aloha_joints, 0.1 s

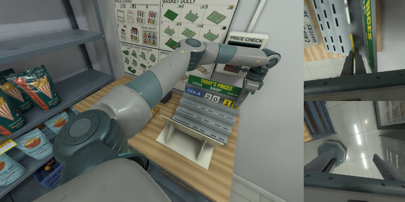R joints -14 130 20 119 -55 74 -144, 457 -392 350, 0 0 -100, 0 -100 0, 128. L joints 99 24 -106 60 -77 84 148, 772 229 188, 0 0 -100, 91 41 0, 6. Torso joints 766. Base. Head 57 41. Camera 102 70 640, 41 64 -65, 84 -54 0
[1.732, 0.427, -1.845, 1.045, -1.345, 1.463, 2.583, 0.05, -0.249, 2.267, 0.345, 2.072, -0.955, 1.283, -2.521, 1.00, 0.766, 0.000, 0.000, 0.000, 1.000, 0.708]

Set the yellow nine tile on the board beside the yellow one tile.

[1.728, 0.428, -1.846, 1.047, -1.347, 1.459, 2.584, 0.14, -0.249, 2.267, 0.344, 2.072, -0.955, 1.283, -2.520, 1.00, 0.766, 0.000, 0.000, 0.000, 1.000, 0.708]
